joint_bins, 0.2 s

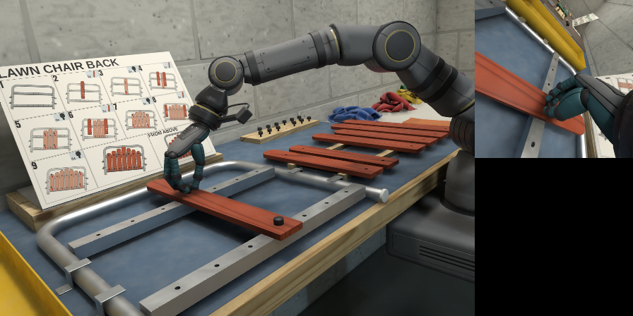R joints -46 40 7 60 15 47 -32, 401 493 55, 0 0 -100, 26 97 0, 9, tips 12 27 104, 20 48 105, 5 51 105. Torso joints 425. Base. Camera -169 863 289, 73 -63 -27, -67 -73 -10

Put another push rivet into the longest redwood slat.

128 128 128 125 127 131 129 41 128 127 128 128 130 128 128 129 128 128 128 128 128
